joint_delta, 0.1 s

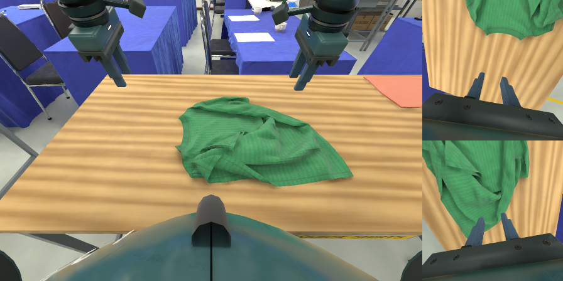R joints 122 43 -107 96 105 -87 -40, 499 -212 1015, 19 -1 -98, 98 1 19, 36. L joints 122 45 -105 97 105 -88 -41, 498 213 1025, 20 -1 -98, -98 1 -20, 36. Torso joints 298. Base. Head 0 48. Camera 108 0 1224, 67 0 -74, 0 -100 0

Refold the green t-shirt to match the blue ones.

R500501500500500500499500 L500499500499500500500500 B500515500
